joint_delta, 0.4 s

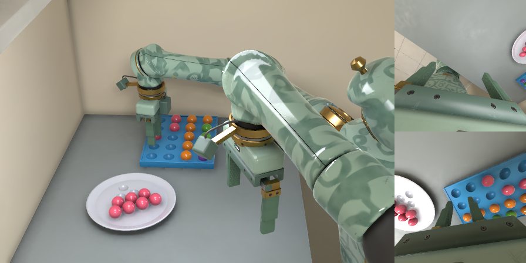R joints -28 83 62 90 134 -133 77, 406 -616 74, 0 0 -100, -57 -82 0, 36. L joints 149 1 -86 83 -92 121 -134, 407 -66 282, 0 0 -100, 0 -100 0, 110. Torso joints 153. Base. Camera 704 502 813, -30 -79 -53, -93 36 -1

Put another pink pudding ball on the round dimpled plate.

R526499479346437527369500 B500500500
